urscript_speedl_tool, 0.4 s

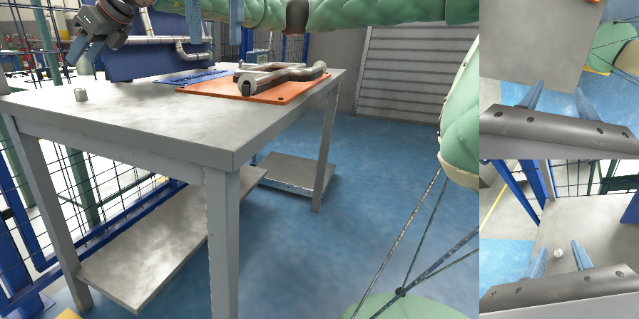R -349 47 629, -73 66 17, 22 -1 98, 46. L -38 2 444, 0 100 0, 88 0 -47, 60. Camera 943, 0 43 90, 100 -1 0

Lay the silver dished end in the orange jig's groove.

speedl(in_tool([-0.044, -0.025, 0.050, 0.00, 0.01, 0.00]), a=5) # right
rq_move(148) # right
speedl(in_tool([0.001, 0.000, 0.000, 0.00, 0.00, 0.00]), a=5) # left
rq_move(117) # left
